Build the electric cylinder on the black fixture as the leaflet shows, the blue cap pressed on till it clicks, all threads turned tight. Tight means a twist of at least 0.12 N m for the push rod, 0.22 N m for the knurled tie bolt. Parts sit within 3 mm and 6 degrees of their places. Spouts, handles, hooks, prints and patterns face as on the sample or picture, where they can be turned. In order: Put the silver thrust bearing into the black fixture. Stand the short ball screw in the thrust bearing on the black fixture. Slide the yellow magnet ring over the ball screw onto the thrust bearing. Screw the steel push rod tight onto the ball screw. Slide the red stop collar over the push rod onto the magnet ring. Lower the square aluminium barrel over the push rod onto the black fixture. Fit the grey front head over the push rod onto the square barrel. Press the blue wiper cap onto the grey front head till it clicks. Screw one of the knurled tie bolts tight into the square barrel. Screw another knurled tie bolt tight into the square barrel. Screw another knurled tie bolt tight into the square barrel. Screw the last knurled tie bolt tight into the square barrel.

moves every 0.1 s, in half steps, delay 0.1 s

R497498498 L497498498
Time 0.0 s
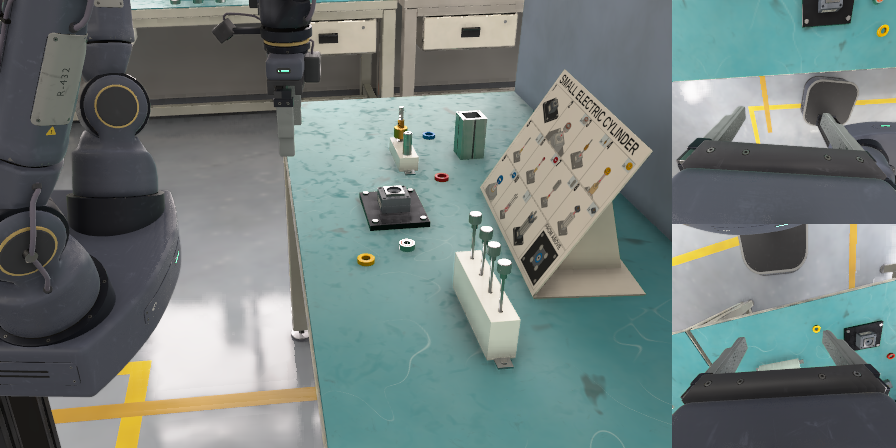C529 R481600495500600500504500600110e433524436 L468598602500600500497500400110e401522564

B502503501
B506509503
R500500500 B511519505
B517528508
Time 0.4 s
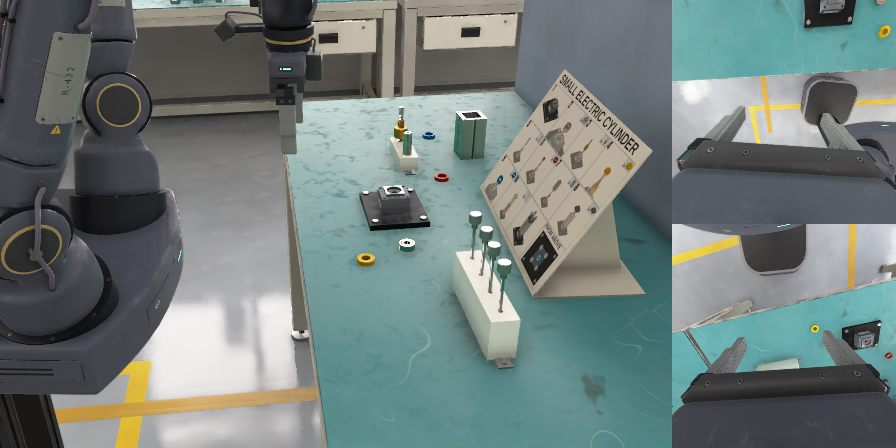C529 R482600497500600500503500600110e434524438 L468597604500600500497500400110e402522566

B522536510
B526544513
B530550514
B532553516
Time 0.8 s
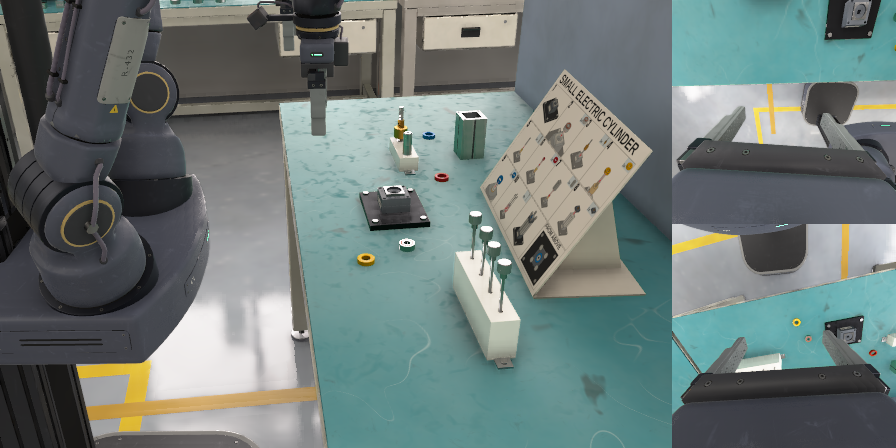C529 R492600517500600500500500600110e445524454 L475598624500600500501500400110e409522581

B533556516
L498498499 B534558517
B534557516
B533556516
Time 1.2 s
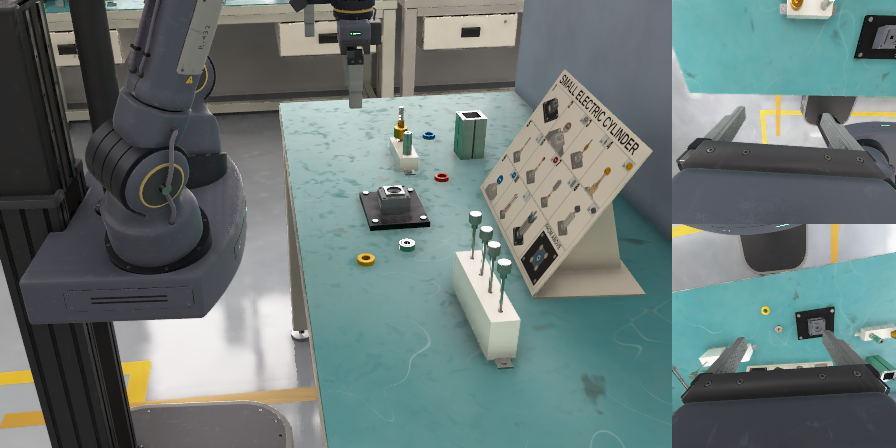C529 R506600547500600500495500600110e461524480 L484598652500600500505500400110e419522605

B531552515
B528546514
B523539512
B519532509
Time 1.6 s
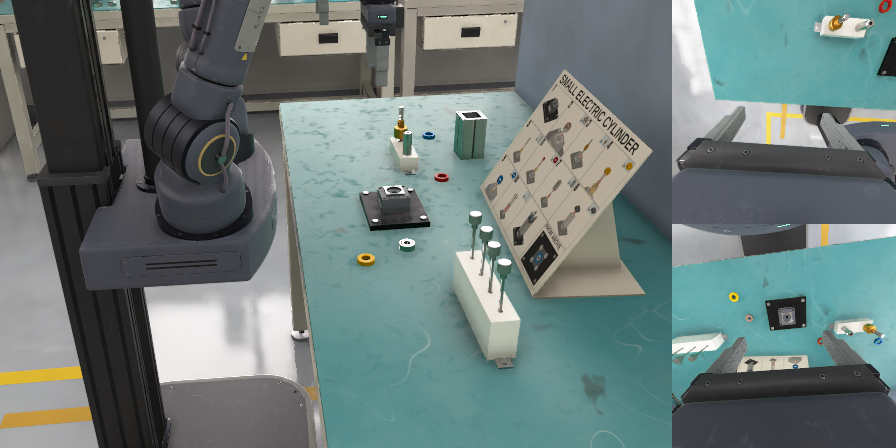C529 R517600573500600500490500600110e475524505 L490598677500600500510500400110e428522629

B513522506
B508512504
hold
hold
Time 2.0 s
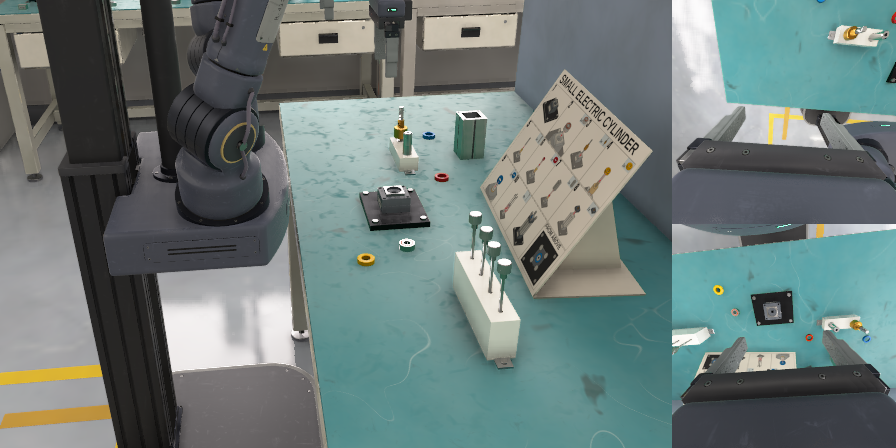C529 R520600583500600500489500599110e481523517 L492598687500600500511500401110e431522639

hold
hold
hold
hold
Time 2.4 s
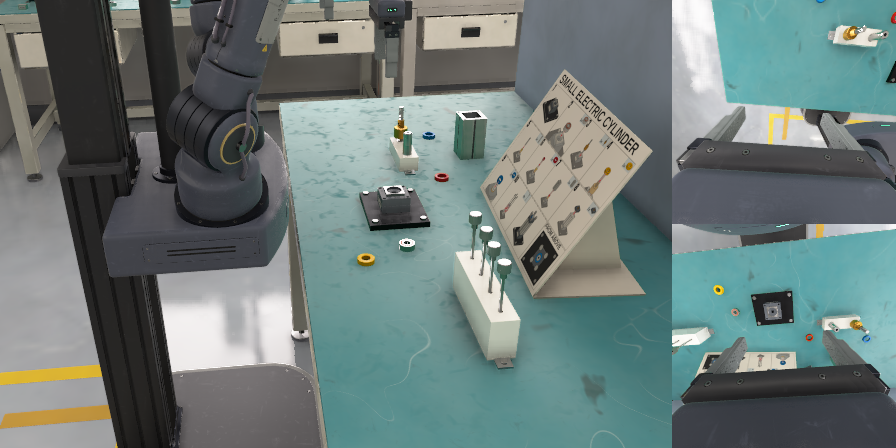C529 R520600583500600500489500599110e481524517 L492598687500600500511500401110e431522640

hold
R499506487500500500460 L505504489500500500460
R503518475500500500460 L518514478500500500460
R508534454500500500460 L537528462500500500460
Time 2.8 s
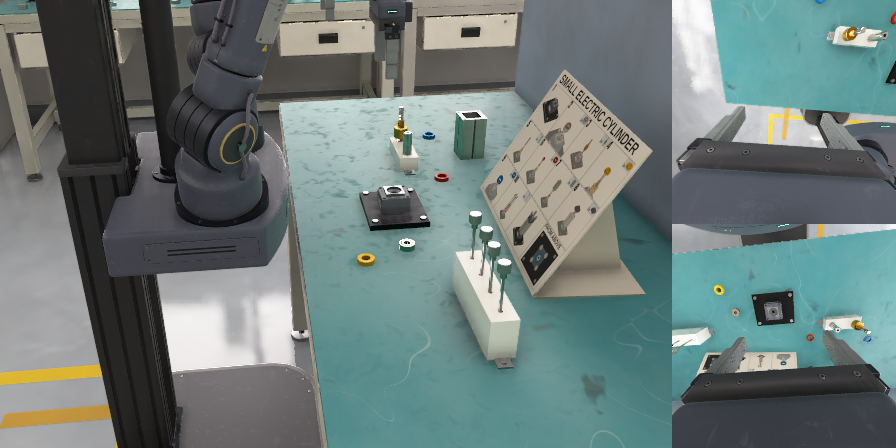C529 R521601581500600500489500599110e481524517 L493599686500600500512500401110e432522640

R509548435500500500460 L552538448
R512556425501500498460 L560544440500498500460
R512560420501498498467 L564548435501498498460
R512562420 L562548436501500498469
